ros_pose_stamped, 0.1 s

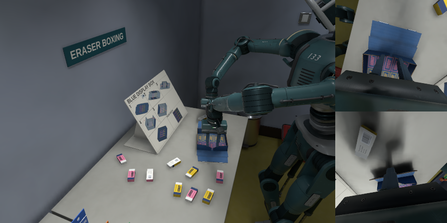R 451 -170 37, 0 34 -94, -100 1 0, 0. L 451 46 43, 0 1 -100, 100 1 0, 35. Base. Camera 539 937 728, 12 -86 -50, -99 -12 -3
right_pose: {position: {x: 0.4513, y: -0.1701, z: 0.0367}, orientation: {x: -0.694, y: 0.699, z: 0.123, w: 0.123}}
right_gripper: {position: 0.0000}
left_pose: {position: {x: 0.4511, y: 0.0458, z: 0.0426}, orientation: {x: -0.705, y: -0.709, z: -0.003, w: 0.001}}
left_gripper: {position: 0.0351}
base: {forward: 0.0000, left: 0.0000, turn_left: 0.000}

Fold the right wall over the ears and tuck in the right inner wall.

right_pose: {position: {x: 0.4573, y: -0.1594, z: 0.0429}, orientation: {x: -0.684, y: 0.687, z: 0.172, w: 0.175}}
right_gripper: {position: 0.0300}
left_pose: {position: {x: 0.4502, y: 0.0466, z: 0.0306}, orientation: {x: -0.705, y: -0.709, z: 0.000, w: 0.004}}
left_gripper: {position: 0.0398}
base: {forward: 0.0002, left: -0.0001, turn_left: 0.000}
